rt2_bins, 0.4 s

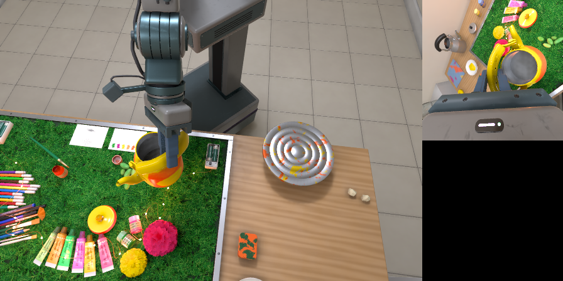R 457 532 248, 38 43 -82, -3 -88 -48, 23. Camera 509 744 720, -27 -36 -89, -79 61 -1

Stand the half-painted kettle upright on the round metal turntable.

0 62 164 127 128 127 128 255
